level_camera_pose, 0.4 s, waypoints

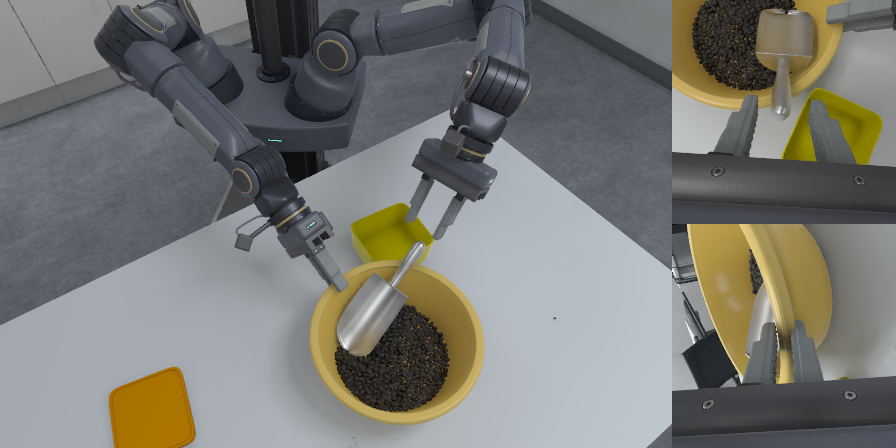R -6 690 407, 56 57 -60, -38 82 42, 11. L 133 603 464, -37 83 -42, -74 0 67, 42. Camera 778, -1 79 61, 100 1 0
R498672352556557440462582542011 L533651366463583458426500567042

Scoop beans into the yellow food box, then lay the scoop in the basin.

R498672352556557440462582542009 L531660363
